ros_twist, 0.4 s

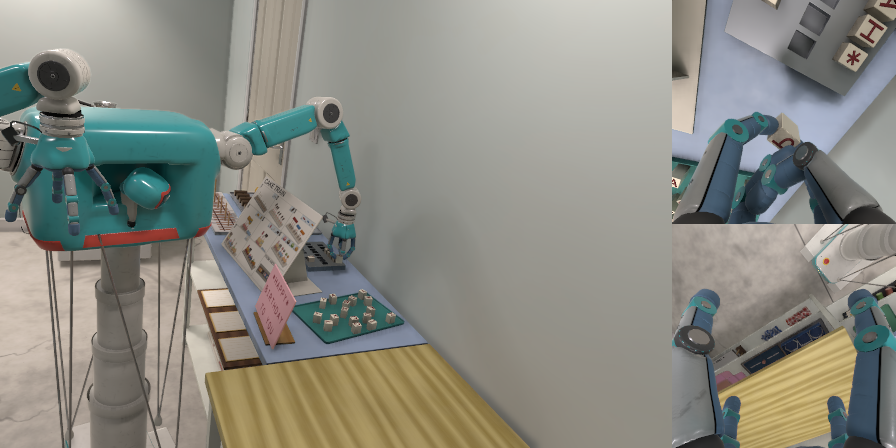R 442 -197 442, 0 0 -100, 0 100 0, 126, tips 0 -73 123, 72 0 123, 0 72 123, -72 0 123. L 69 694 81, -1 1 -100, -87 49 1, 0, tips 0 -24 79, 16 0 124, 0 6 96, -15 0 124. Base. Camera 1288 -327 759, -73 59 -34, 58 80 15

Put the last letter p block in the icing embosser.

right_twist: {linear: {x: -0.001, y: 0.000, z: 0.000}, angular: {x: 0.00, y: 0.00, z: 0.00}}
right_gripper: {position: 0.126}
right_thumb: {thumb_x: 0.000, thumb_y: 0.000, thumb_z: 0.000}
right_index: {index_x: 0.000, index_y: 0.000, index_z: 0.000}
right_middle: {middle_x: 0.000, middle_y: 0.000, middle_z: 0.000}
right_ring: {ring_x: 0.000, ring_y: 0.000, ring_z: 0.000}
left_twist: {linear: {x: -0.264, y: 0.110, z: -0.004}, angular: {x: -0.02, y: 0.01, z: 0.49}}
left_gripper: {position: 0.000}
left_thumb: {thumb_x: 0.000, thumb_y: 0.000, thumb_z: 0.000}
left_index: {index_x: 0.000, index_y: 0.000, index_z: 0.000}
left_middle: {middle_x: 0.000, middle_y: 0.000, middle_z: 0.000}
left_ring: {ring_x: 0.000, ring_y: 0.000, ring_z: 0.000}
cmd_vel: {linear: {x: 0.000, y: 0.000}, angular: {z: 0.000}}
